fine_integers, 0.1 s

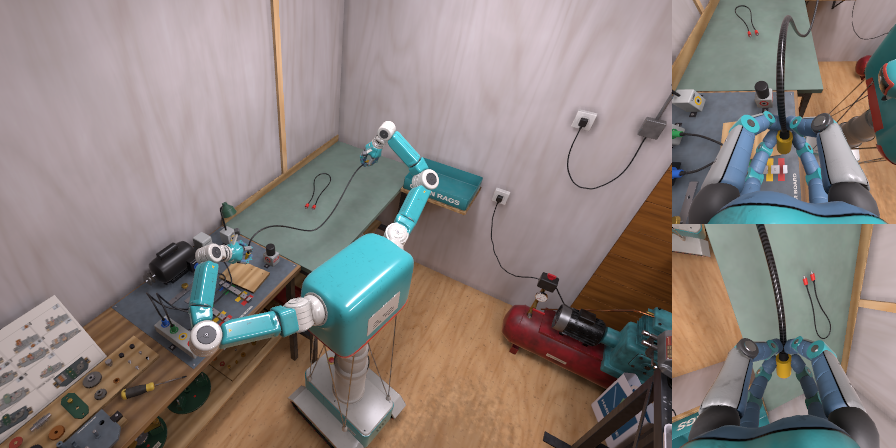R 412 -480 1240, 39 10 -91, 71 -66 23, 14, tips 0 -10 122, 9 0 122, 0 17 123, -18 0 124. L 401 231 1135, 14 -81 -57, -62 -53 58, 13, tips 0 10 121, 9 0 121, 0 -17 124, -18 0 124. Base. Camera -575 797 2226, 51 -56 -65, -72 -70 4
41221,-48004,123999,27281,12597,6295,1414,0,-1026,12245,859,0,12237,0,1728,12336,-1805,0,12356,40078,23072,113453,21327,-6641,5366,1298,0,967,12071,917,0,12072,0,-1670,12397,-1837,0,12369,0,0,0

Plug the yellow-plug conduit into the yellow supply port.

40664,-44988,117123,27887,11817,4043,0,0,1343,10614,-2040,0,9720,0,-1872,9753,1863,0,9786,40128,26682,113812,21464,-6749,5176,0,0,-941,10790,-1870,0,9922,0,1948,9728,1871,0,9784,5,0,0
